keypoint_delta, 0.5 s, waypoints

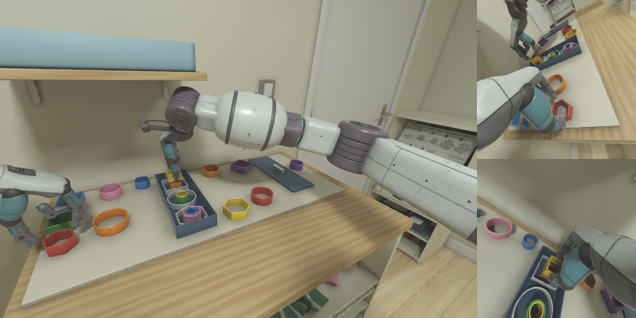R -206 327 633, 1 100 -1, -48 1 88, 23, tips 21 28 153, 22 88 155, 8 56 79. L -392 344 365, -1 100 0, -66 -1 -75, 35, tips 21 -20 153, 22 -96 155, 9 -55 92. Base. Camera 1288, 1 40 91, 100 -4 0

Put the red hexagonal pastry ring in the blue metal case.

R500521500492500516508500489t502509499i501490498m500500499 L498515501497501492508501502t500505500i500495500m500501499 B500500500
